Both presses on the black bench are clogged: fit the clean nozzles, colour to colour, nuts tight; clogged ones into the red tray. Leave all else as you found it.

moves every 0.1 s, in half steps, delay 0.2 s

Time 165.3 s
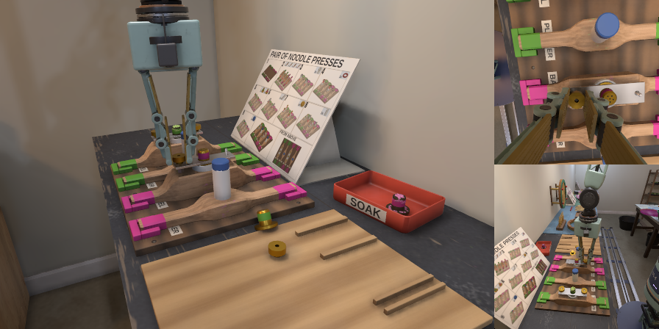C522 R461563414500600500600500507025e429365402

R500500500500576500500
R500500500500578500500
R500500500500578500500
R500500500500576500500
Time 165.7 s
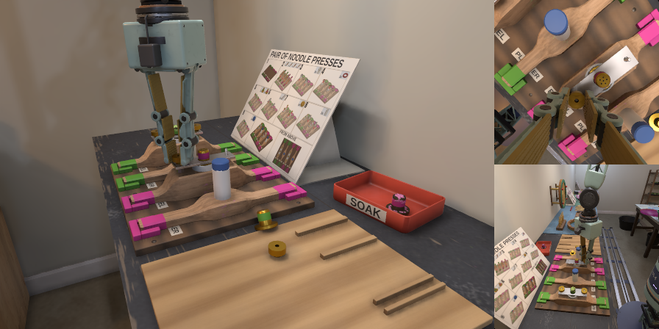C522 R461563414500600500586500449025e429365402

R500500500500578500500
R500500500500580500500
R502500500500580500500
R502500500500578500500
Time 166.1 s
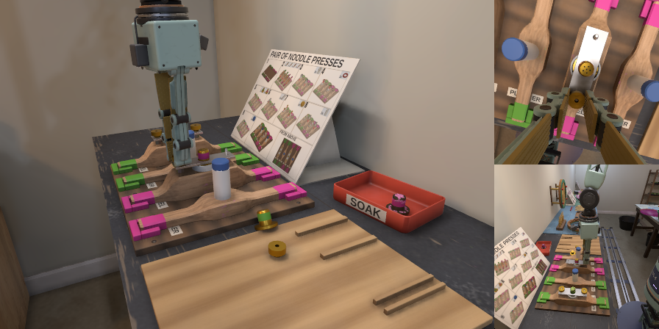C522 R461563414500600500542500409025e429365402

R500500500500576500500
R500500500500576500500
R500500500500578500500
R500500500500578500500
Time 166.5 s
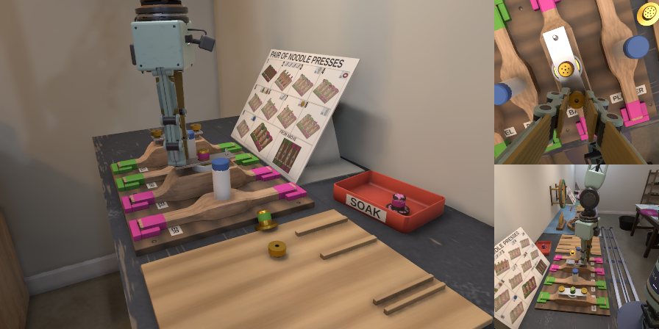C522 R461563414500600500483500401025e429365402

R500500500500576500500
R500500500500578500500
R500500500500580500500
R500500500500580500500
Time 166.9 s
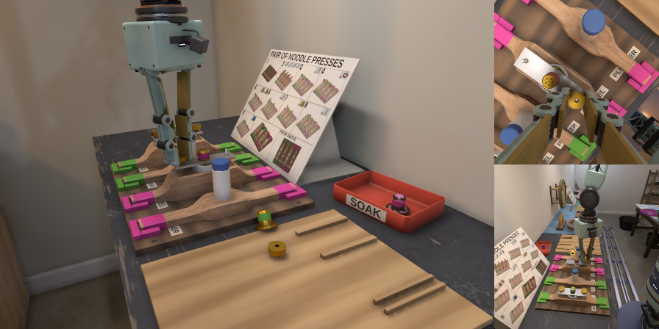C522 R461563414500600500430500429025e429365402

R500500500500578500500
R500500500500576500500
R500500500500576500500
R500500500500578500500
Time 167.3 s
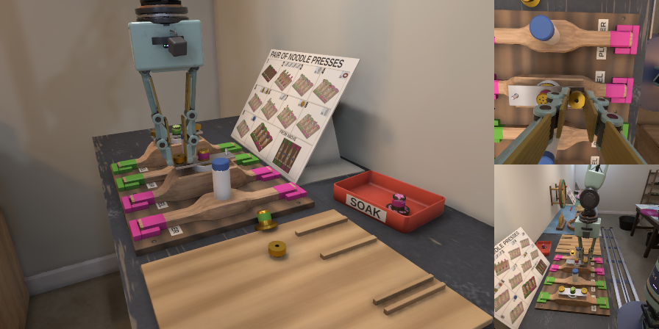C522 R461563414500600500402500482025e429365402

R500500500500578500500
R500500500500572500500
R500500500500564500510
R500500500500544500500
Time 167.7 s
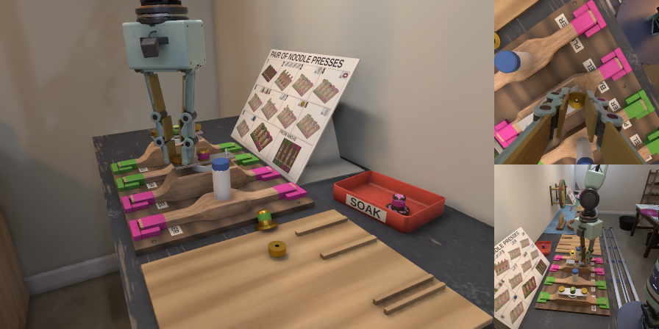C522 R461563414500600500408500540025e429365402

hold
R500498500500502500500
hold
R500500500500480500500
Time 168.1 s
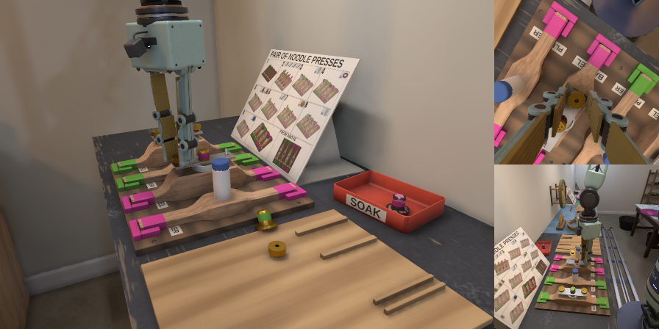C522 R461563414500600500422500563035e429365402

R500500500500454500500
R500500500500436500500
R500500500500426500500
R500500500500424500500
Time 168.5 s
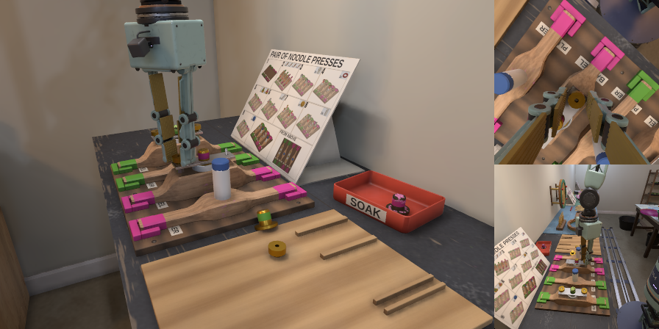C522 R461563414500600500410500543035e429365402

R500500500500424500500
R500500500500422500500
R500500500500422500500
R500500500500422500500
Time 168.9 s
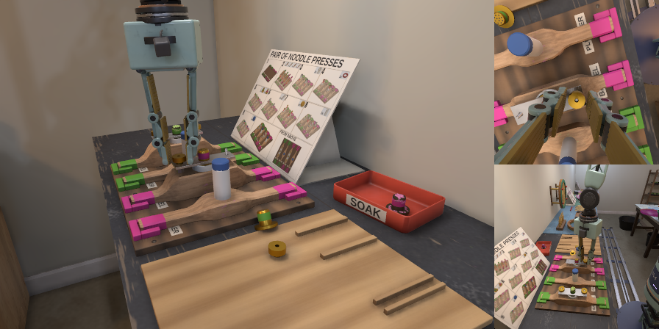C522 R461563414500600500401500485035e429365402

R500500500500422500500
R500500500500424500500
R500500500500424500500
R500500500500424500500
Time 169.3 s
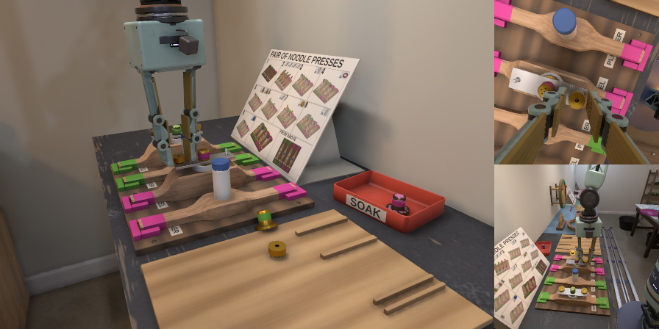C522 R461563414500600500427500432035e429365402

R500500500500424500500
R500500500500422500500
R500500500498422500500
R500500500498422500500
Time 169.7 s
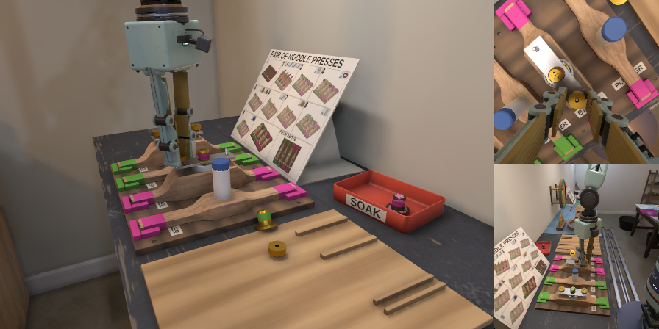C522 R461563414500600500478500403035e429365401

R500500500500424500500
R500500500500424500500
R500500500500424500500
R500500500500422500500
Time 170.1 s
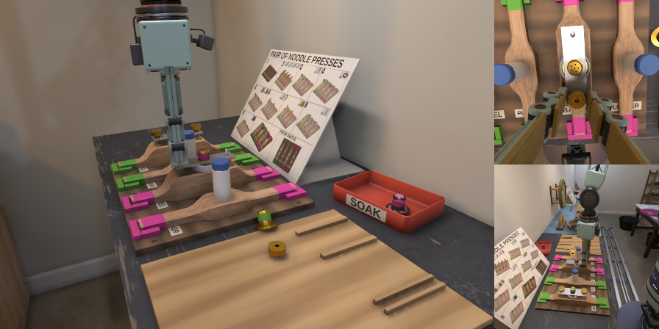C522 R461563414500600500537500407035e429365402

R500500500500422500500
R500500500500424500500
R500500500500424500500
R500500500500424500500
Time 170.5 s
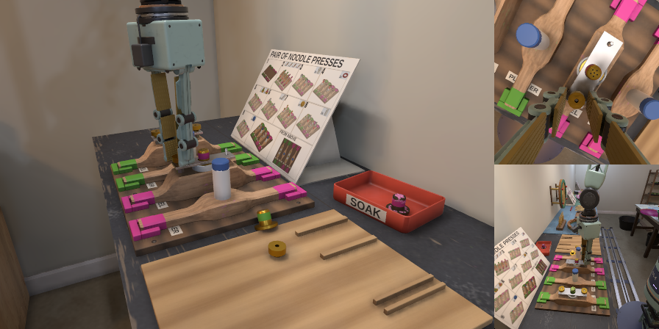C522 R461563414500600500583500444035e429365402

R500500500500428500500
R500500500500434500500
R500500500500454500500
R500500500500480500500
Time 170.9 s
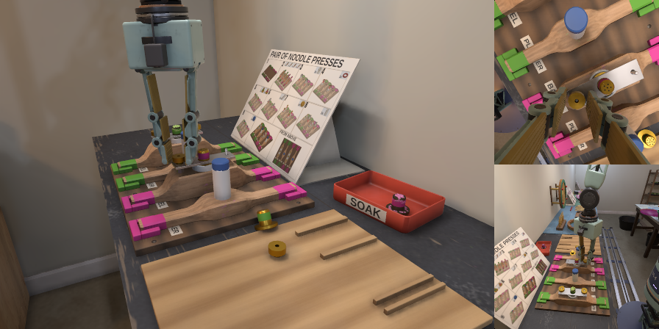C522 R461563414500600500600500498035e429365402

hold
R500500500500502500481
hold
hold
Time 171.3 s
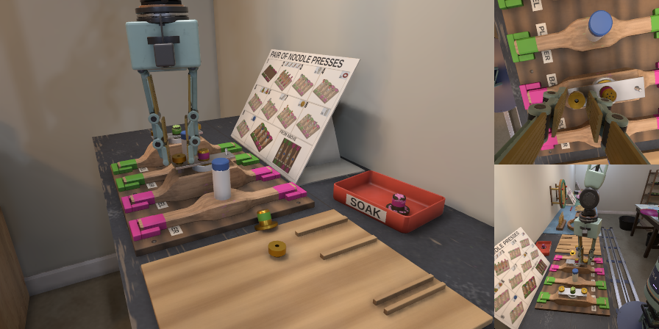C522 R461563414500600500599500513035e429365402

hold
hold
hold
hold
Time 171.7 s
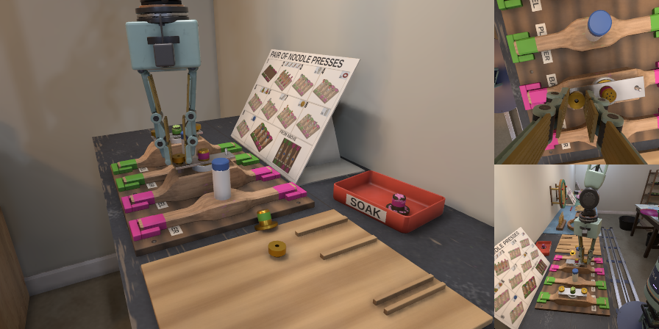C522 R461563414500600500599500513025e429365402

hold
R500500500500524500500
R500500500500550500500
R500500500500566500500
R500500500500574500500
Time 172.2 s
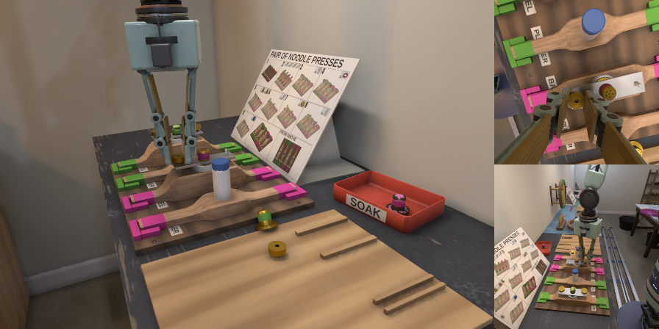C522 R461563414500600500600500494025e429365402

R500500500500576500500
R500500500500576500500
R500500500500576500500
R500500500500576500500
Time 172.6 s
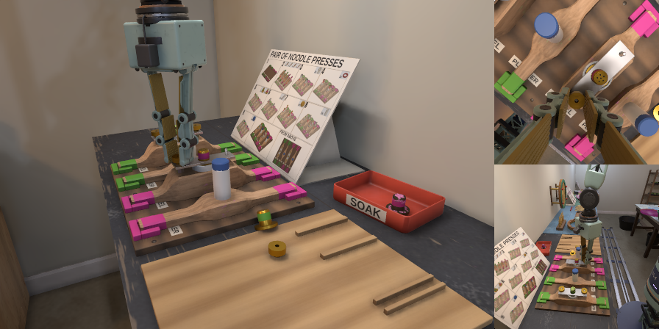C522 R461563414500600500580500440025e429365402

R500500500500576500500
R500500500500576500500
R500500500500576500500
R500500500500576500500
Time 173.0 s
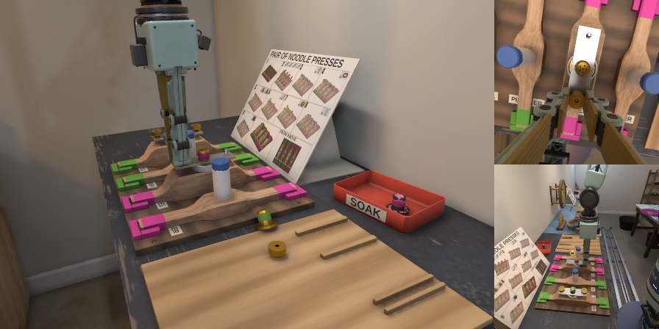C522 R461563414500600500533500406025e429365402

R500500500500574500500
R500500500500574500500
R500500500500576500500
R500500500500576500500
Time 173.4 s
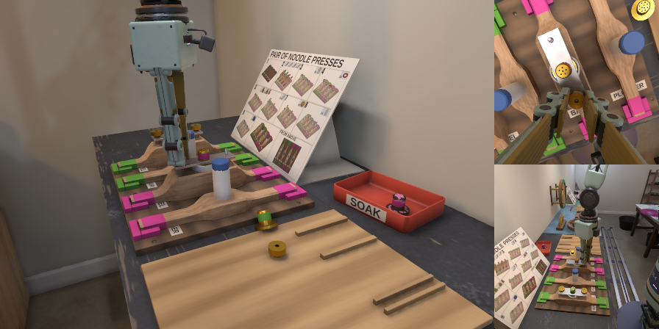C522 R461563414500600500475500403025e429365402

R500500500500576500500
R500500502500576500500
R500500502500576500500
R500500500500576500500
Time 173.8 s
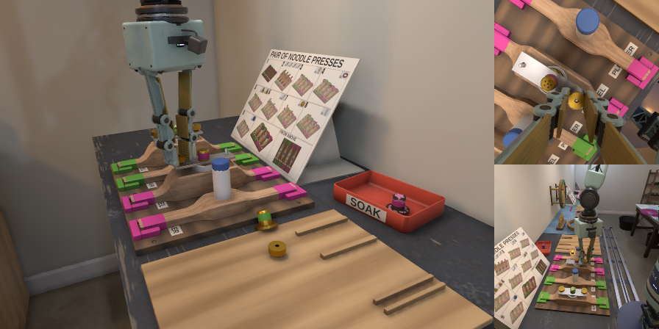C522 R461563414500600500425500434025e429365402

R500500500500576500500
R500500500500576500500
R500500500500576500500
R502500500500576500500
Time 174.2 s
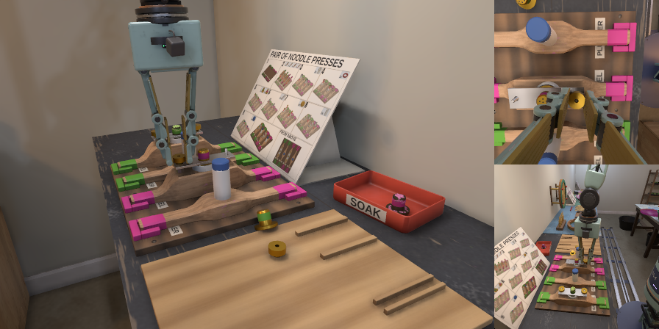C522 R461563414500600500401500486025e429365402

R502500500500568500500
R502500500500560500500
R502500500500554500500
R502500500500548500500
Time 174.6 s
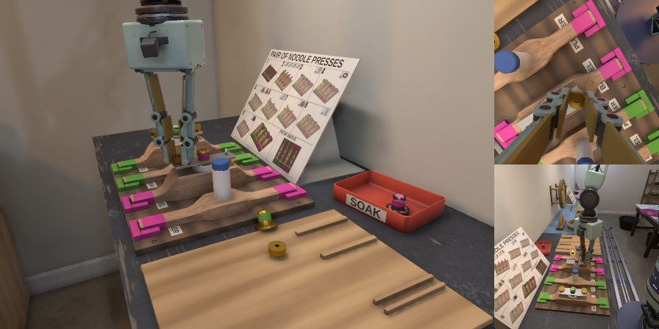C522 R461563414500600500407500537025e429365402

R502500500500542500500
R502500500500538500500
R502500500500534500500
R502500500500530498500
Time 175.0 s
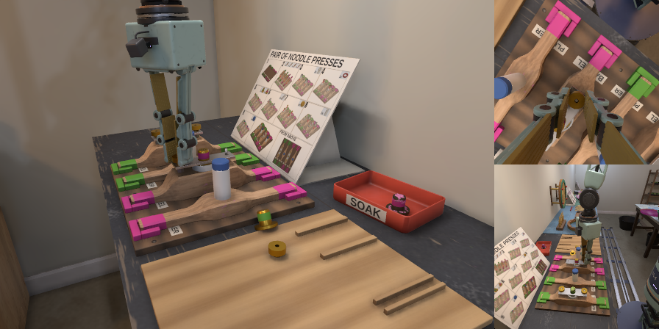C522 R461563414500600500423500564025e429365402

R502500498500520498500
hold
hold
R500500500
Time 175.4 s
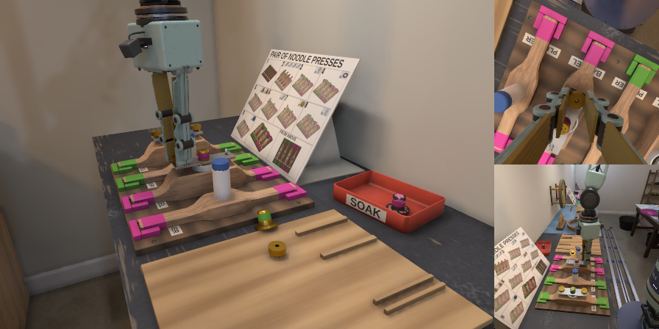C522 R461563414500600500432500573025e429365402

R500500500500502500515
hold
hold
hold
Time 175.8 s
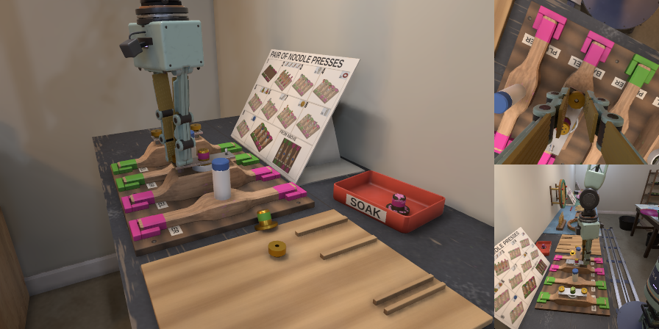C522 R461563414500600500432500573026e429365402

hold
hold
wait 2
R500478500
R502456498500496500500
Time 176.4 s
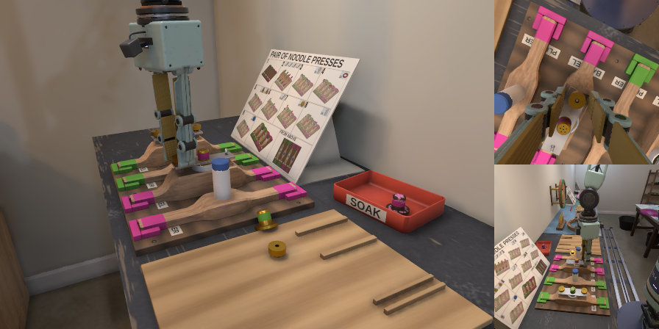C522 R461563414500600500433500574041e429365402

R510446485500484500500
R526454472500470500500
R536466459500452502500
R540476451500438502500
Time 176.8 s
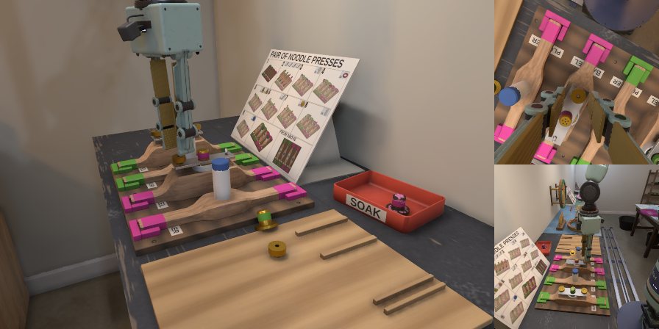C522 R463554412500600500427500568041e421359396

R544488450498434500500
R542494450498434498500
R544498450498434498500
R544502448498434500500
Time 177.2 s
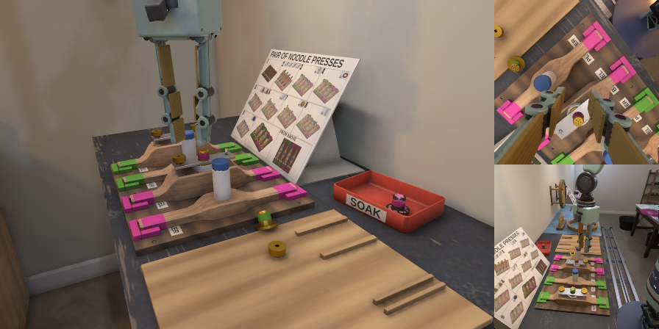C522 R471549402499600501404499528041e422358387

R542504450498434500500
R542506450496432497500
R542508450496432497500
R542512452498434498500
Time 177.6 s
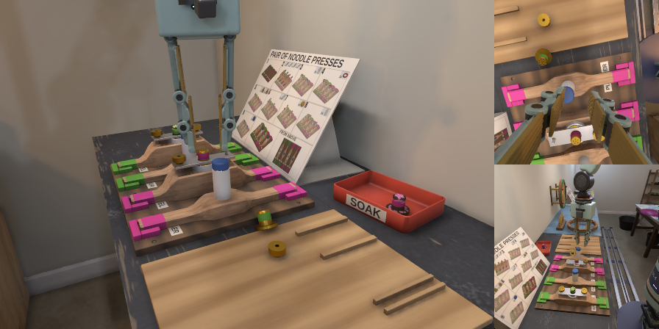C522 R481550391499600501403499476041e428361380

R544516450498434498500
R544516450498432498500
R544520450498430498500
R542526452496430497500
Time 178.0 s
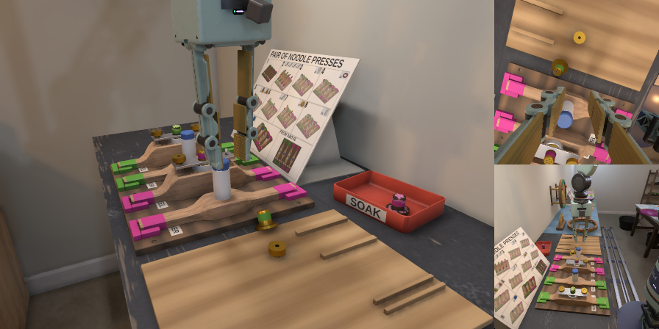C522 R490552380499600501428500431041e435365373

R539530453499430496500
R537536455498430498500
R536542459498432498500
R531550466498436498500
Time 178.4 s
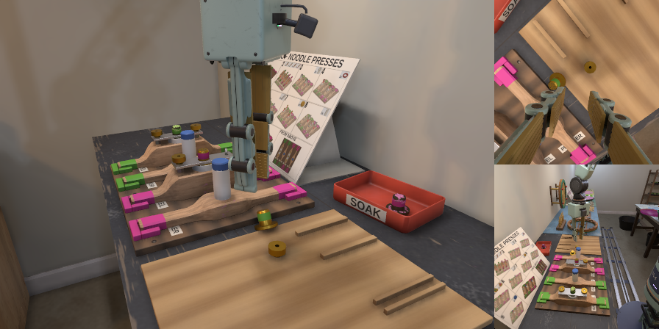C522 R499558369499600501474501403041e444372367

R522552473499450496500
R513552484499468496500
R505536493496484497500
R502516498496494497500
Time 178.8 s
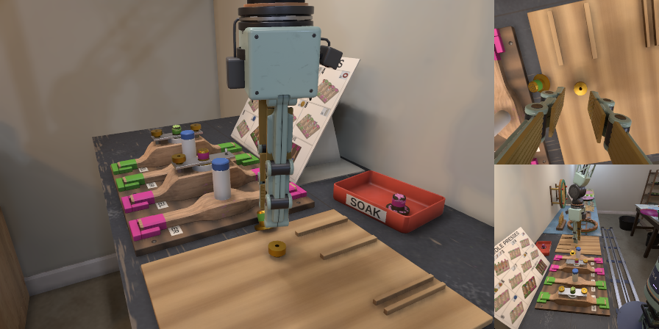C522 R505569362499600501517501401041e453380363

hold
hold
R500502502
R500520500
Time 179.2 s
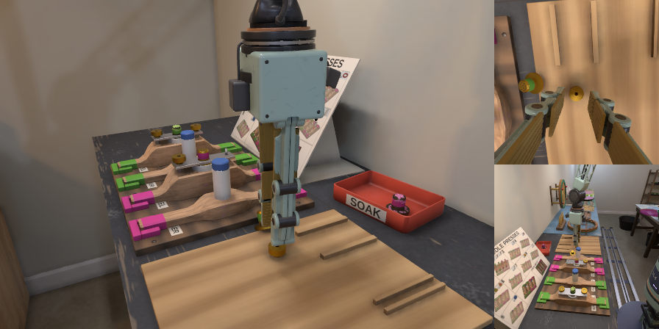C522 R506572362499600500522500402041e454382363

R500540500
R502544500
R500532500
R500516500
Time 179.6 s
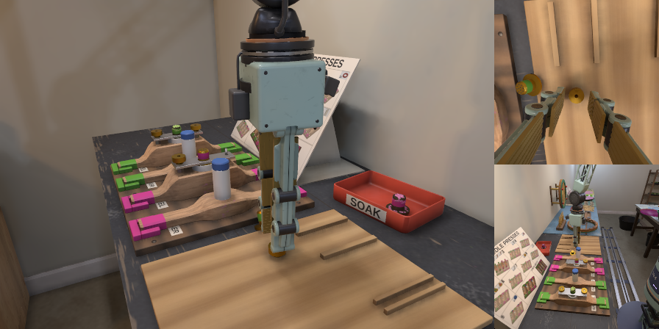C522 R506578362499600500522500402041e459386363

hold
hold
R500500500500500500475
hold
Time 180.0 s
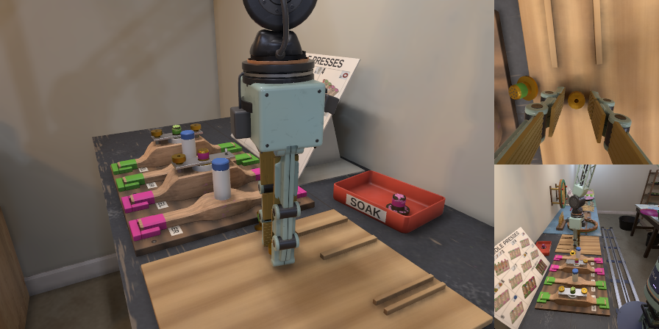C522 R506581362500600500522500402041e460388363

hold
hold
hold
hold
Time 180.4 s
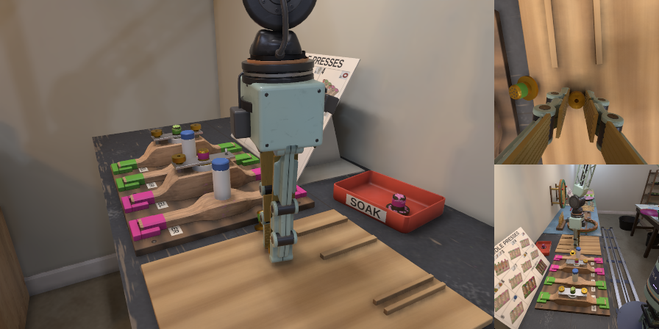C522 R506581362500600500522500402025e460388363

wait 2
R500478500500496498500
R498456502500488498500
R495440507500470500500
R496442516500452502500
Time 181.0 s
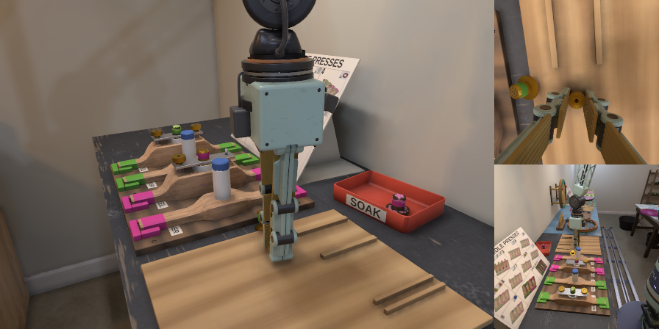C522 R506578362501600500524500403025e457384363

R495442523500438502500
R490444529500428502500
R486452538500426502500
R487458545502426502500
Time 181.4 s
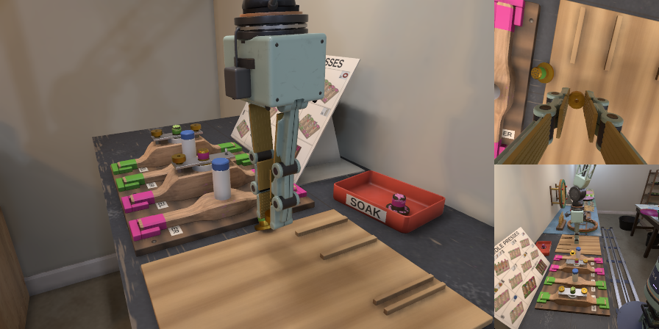C522 R504565366501600500560499420025e448375367

R485464548502426502500
R482466550502426502500
R480472554502426502500
R480478556502426502500
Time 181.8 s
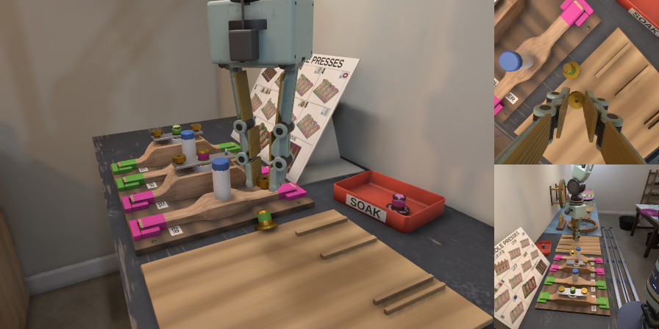C522 R501556376501600499594499466025e440369373

R479482558502426500500
R481484558502426500500
R481486560502426502500
R479490560502426502500
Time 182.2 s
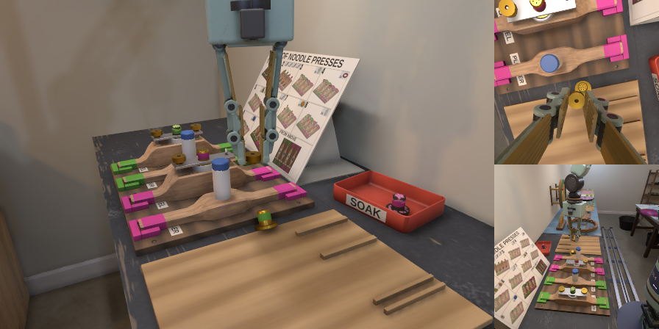C522 R496551388501600499597499524025e434365381

R479496560502428502500
R479498560502426500500
R479500562502426500500
R477500559502426502500
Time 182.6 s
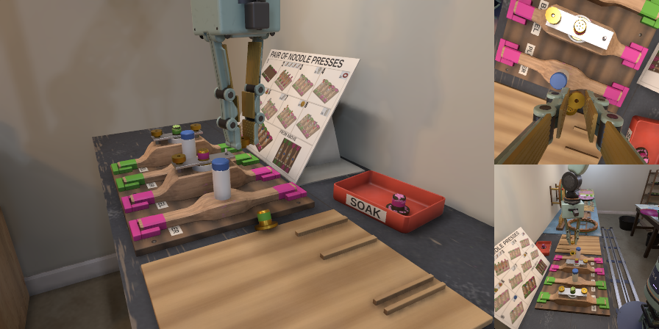C522 R492549401500600499569501573025e431364389

R479504560502426502500
R479508560504428503500
R479514560504438501500
R482520554504452501500
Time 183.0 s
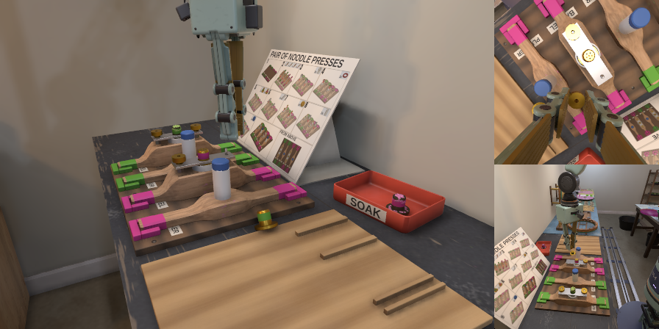C522 R487550415500600498518502598025e429364398

R486530538502472500500
R493536519502488500500
R499526508
hold
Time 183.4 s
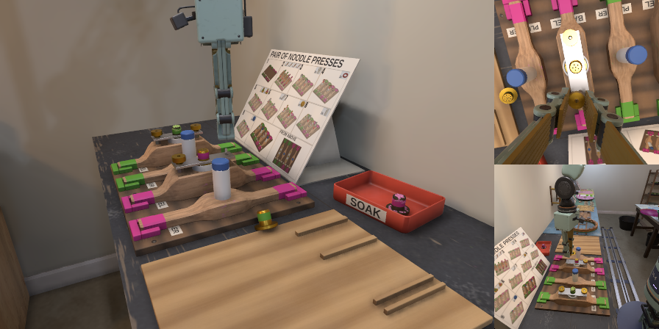C522 R484555425500600499487501599025e431368405

hold
hold
R500506500
R500512498
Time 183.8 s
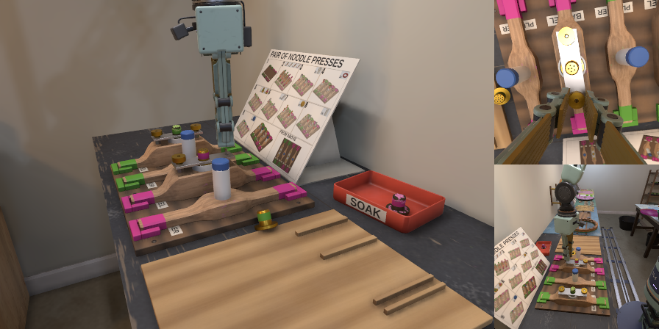C522 R484558425501600500486500599025e432369405

R500516500
R498514500
R498514500
R500514500
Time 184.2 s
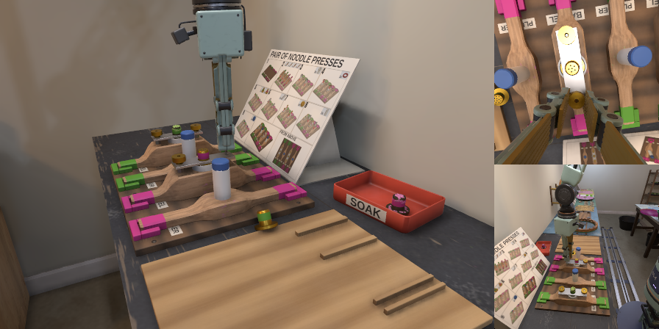C522 R484560425500600500486500599025e434370405

hold
R500504500
hold
hold
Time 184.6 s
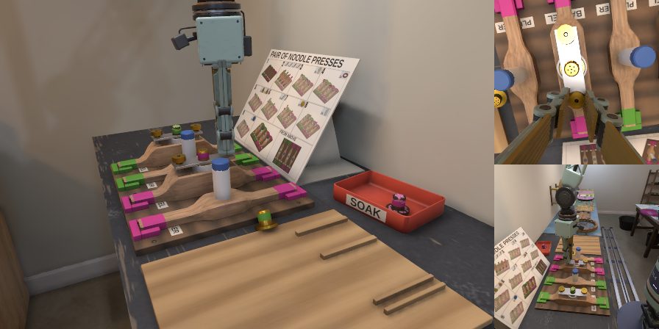C522 R484562425501600500486500599025e435371406

R500504500500526500500
R500504500500554500500
R500504500500568500500
R500504500500576500500
R500504500502578500500
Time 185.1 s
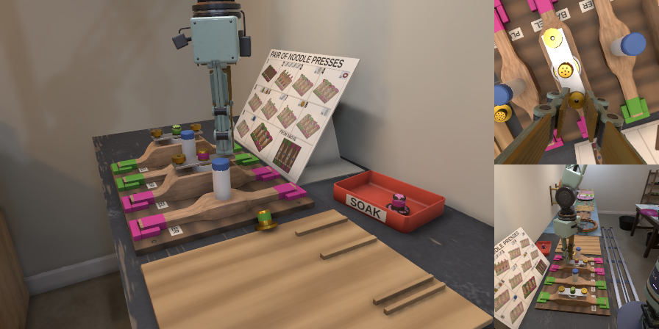C522 R484562425500600500520500598025e435371406

R500504500502578500500
R500504500500578500500
R500504500500578500500
R500504500502578500500
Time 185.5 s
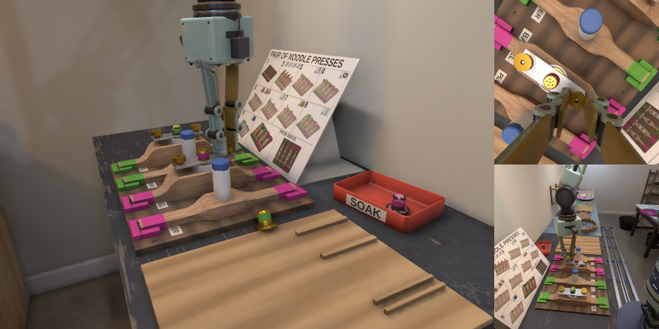C522 R484562425500600500571500570025e435371406

R500504500500580500500
R500504500500580500500
R500504500500580500500
R500504500500580500500
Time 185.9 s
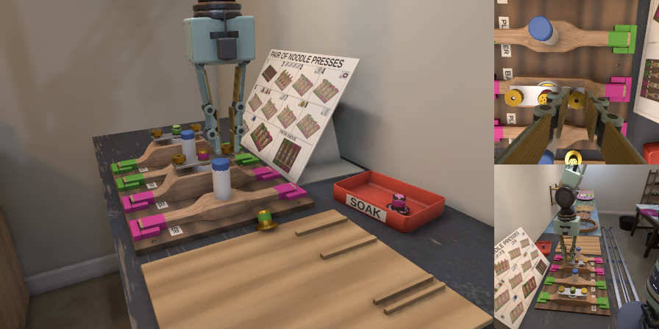C522 R484562425500600500599500517025e435371406

R500504500500580500500
R500504500502580500500
R500504500500578500500
R498504500500578500500
